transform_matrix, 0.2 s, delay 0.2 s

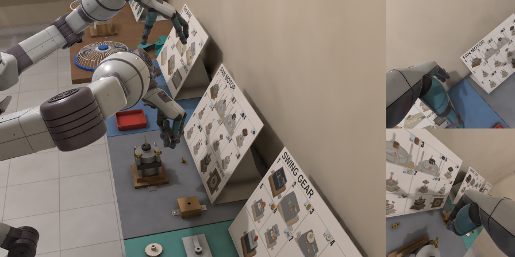R 714 -26 162, -8 -19 -98, 79 -61 6, 0, tips 21 51 153, 25 69 155, 9 56 79. L 709 397 321, 0 0 -100, -100 0 0, 119, tips 22 14 152, 30 -130 154, 6 -130 154. Camera 737 -1276 1004, 3 84 -54, 100 -5 -2
right matrix: 0.609 0.790 -0.079 0.714 0.768 -0.611 -0.192 -0.026 -0.200 0.056 -0.978 0.162; gripper: 0.000; thumb: 0.021 0.051 0.153; index: 0.025 0.069 0.155; middle: 0.009 0.056 0.079
left matrix: 0.000 -1.000 -0.001 0.709 -1.000 0.000 0.000 0.397 0.000 0.001 -1.000 0.321; gripper: 0.119; thumb: 0.022 0.014 0.152; index: 0.030 -0.130 0.154; middle: 0.006 -0.130 0.154

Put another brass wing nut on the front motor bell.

right matrix: 0.628 0.773 -0.095 0.661 0.751 -0.633 -0.190 0.038 -0.207 0.047 -0.977 0.183; thumb: 0.023 0.062 0.149; index: 0.027 0.057 0.150; middle: 0.009 0.055 0.079
left matrix: 0.001 -1.000 0.000 0.709 -1.000 -0.001 0.000 0.397 0.000 0.000 -1.000 0.321
